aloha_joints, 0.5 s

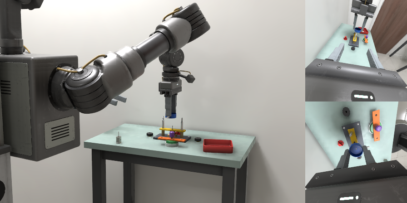R joints 123 28 -122 94 -73 28 57, 559 -260 106, 1 0 -100, -100 -9 -1, 40. L joints 105 29 -124 107 15 9 -88, 541 -36 133, 11 -96 -26, -99 -11 0, 70. Torso joints 563. Base. Camera -719 -887 379, 86 48 -16, 48 -87 1
[1.826, 0.504, -2.171, 1.864, 0.261, 0.162, -1.530, 0.63, 2.155, 0.482, -2.121, 1.635, -1.280, 0.486, 0.989, 0.37, 0.563, 0.000, 0.000, 0.000]

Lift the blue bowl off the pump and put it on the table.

[1.825, 0.504, -2.171, 1.862, 0.261, 0.163, -1.530, 0.63, 2.113, 0.529, -2.039, 1.988, -1.221, 0.346, 1.317, 0.32, 0.563, 0.000, 0.000, 0.000]
